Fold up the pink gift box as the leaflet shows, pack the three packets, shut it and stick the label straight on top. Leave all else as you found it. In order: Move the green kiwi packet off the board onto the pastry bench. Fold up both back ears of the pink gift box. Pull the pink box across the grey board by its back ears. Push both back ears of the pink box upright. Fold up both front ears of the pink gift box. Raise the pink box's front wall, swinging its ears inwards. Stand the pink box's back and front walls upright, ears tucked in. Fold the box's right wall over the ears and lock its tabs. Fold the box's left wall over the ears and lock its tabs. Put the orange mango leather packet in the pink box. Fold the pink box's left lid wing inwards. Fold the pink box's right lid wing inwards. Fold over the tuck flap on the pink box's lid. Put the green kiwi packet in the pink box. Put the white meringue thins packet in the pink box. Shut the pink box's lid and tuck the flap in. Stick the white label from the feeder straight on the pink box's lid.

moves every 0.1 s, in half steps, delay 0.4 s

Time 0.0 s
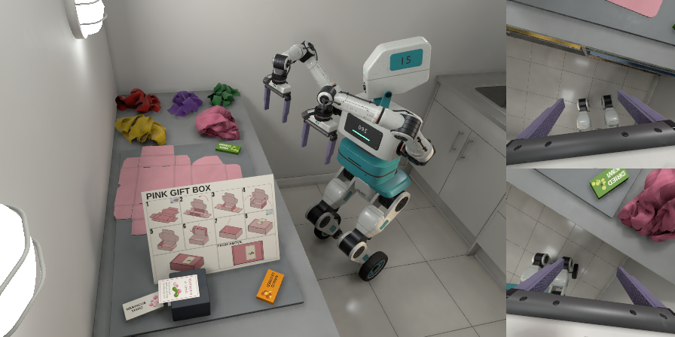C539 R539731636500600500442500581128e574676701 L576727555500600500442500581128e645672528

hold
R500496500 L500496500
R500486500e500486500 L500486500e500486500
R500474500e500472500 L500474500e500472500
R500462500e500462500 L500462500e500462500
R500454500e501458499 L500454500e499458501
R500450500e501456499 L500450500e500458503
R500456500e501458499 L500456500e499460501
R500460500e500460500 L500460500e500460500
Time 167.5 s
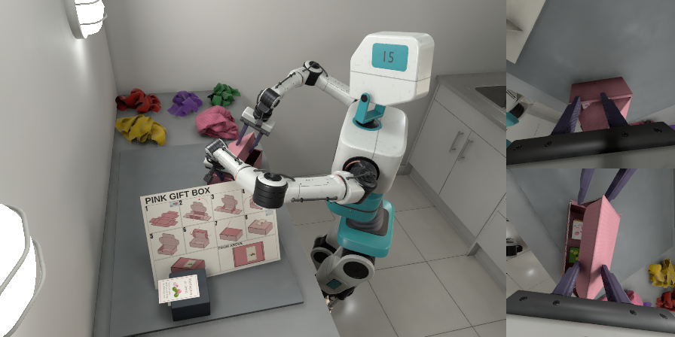C539 R503730563467594512412465532051e569666615 L491743526516588544406499534049e520671435

R500514500499500493516
R501508499496500490500
R506506497496500490513
R510506496496500487500
R510502496494500486514 L500524497496500501500
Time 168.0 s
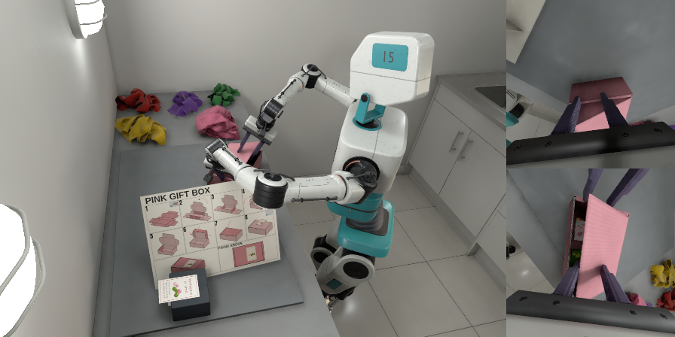C539 R504738562464592513413462532054e568669616 L491743526516588544406499534049e520671435

R516502496494500483500
R513500496494500483500
R510504496
R504508499
R504512499
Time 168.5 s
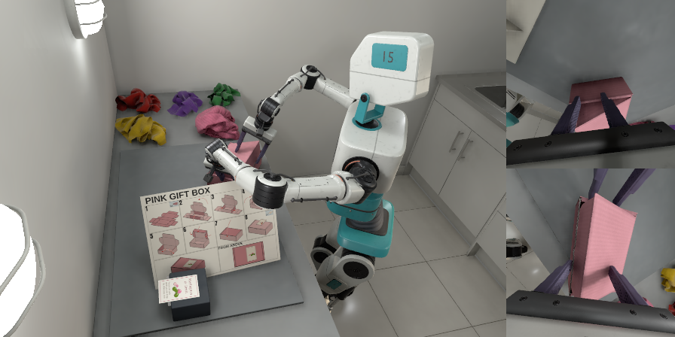C539 R507739561473596510410471533092e568671616 L491743526516588544406499534049e520671435

R503516497
R503520497e499502499
R503522497
R503522497
R500526497
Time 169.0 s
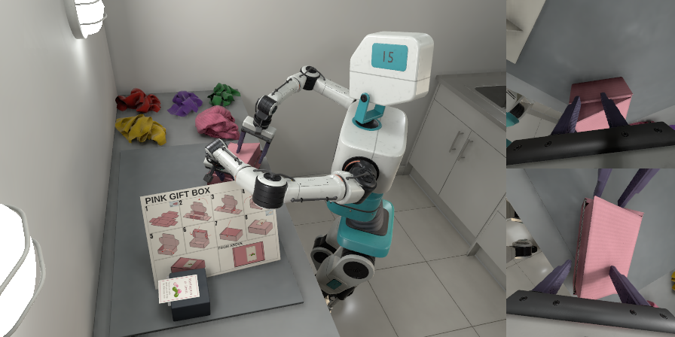C539 R509739561479598508408478533092e567671616 L491743526516588544406500534049e520671435

R499524499
R499518499
R499512499
hold
hold
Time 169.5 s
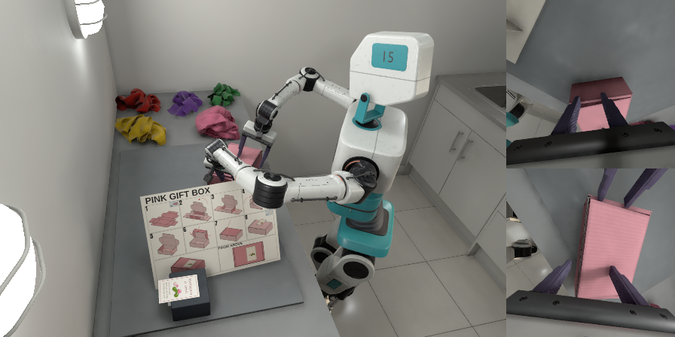C539 R510744560480598508408478534092e567673616 L491743526516588544406499534049e520671435

R499508499499498496500 L500500497
L500476497496504504500
L499450499496524516500e504468510
R499508499 L496436496493544527500
L496436493493552532500
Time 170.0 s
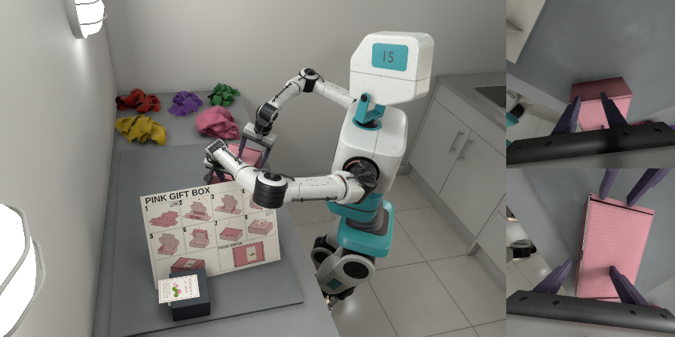C539 R510746560479597508409477534092e567674616 L491743526516588544406499534049e520671435

L497438489494554531511
L497438480493556530500
L496440476491554531500e514468494
L497440475493554532500e517468489
L497440475494554531500
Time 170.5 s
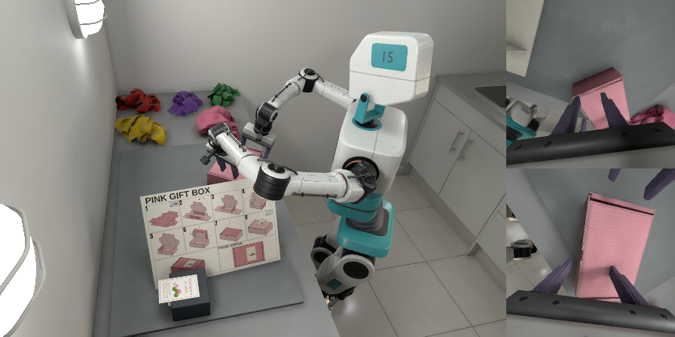C539 R510746560480598508408478534092e567674616 L490731525511593536420486559049e522664436

L496440473493554530500
L496440473491554531500
L496440476493554532500
L495442474494554531500e520484478
L495446472493554530500
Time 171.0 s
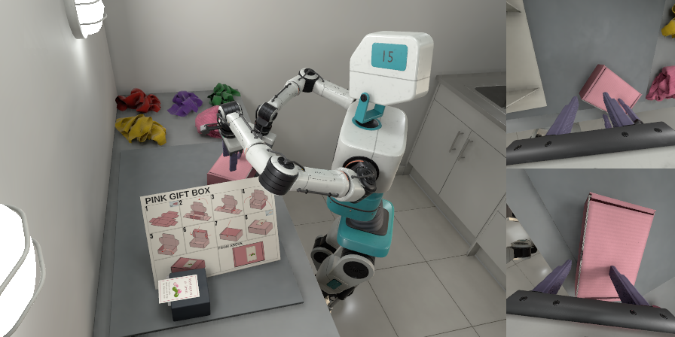C539 R510746560480598508408478534092e567674616 L490713519498596527467474591060e525657434

L490450467491552531500
L488454459493546530500
L484454446496532527500
L472460418498500518500
L463466394503470509500e537514447
